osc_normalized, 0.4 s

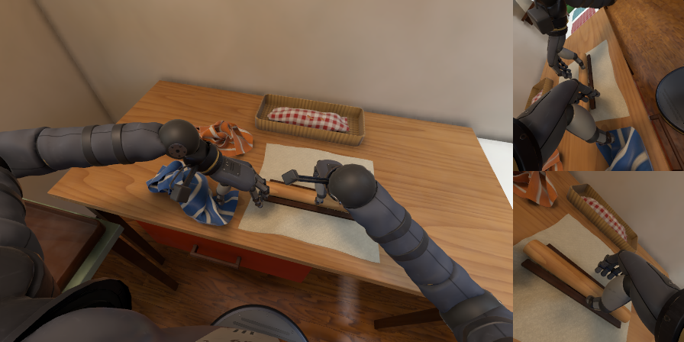R 480 -55 911, 6 0 -100, 99 10 6, 50, tips 15 14 124, 21 79 125, 4 79 125, -13 79 122, -27 81 109. L 384 129 926, 0 0 -100, -23 97 0, 83, tips 15 2 125, 20 -95 127, 4 -98 125, -12 -97 122, -28 -97 106. Base. Head 15 52. Camera 123 20 1408, 60 16 -79, 26 -97 0

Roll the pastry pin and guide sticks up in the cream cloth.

[-0.081, -0.150, 0.054, -0.006, 0.032, 0.347, -0.03, 0.000, 0.000, 0.000, 0.000, 0.000, 0.000, 0.000, 0.000, 0.000, 0.000, 0.000, 0.000, 0.000, 0.000, 0.000, -0.019, -0.014, -0.029, 0.000, -0.001, -0.033, -0.58, 0.001, -0.021, -0.001, 0.003, 0.023, 0.000, 0.000, 0.032, -0.001, 0.000, 0.019, 0.000, 0.002, 0.018, 0.007, 0.000, 0.000, 0.000, 0.000, 0.000]
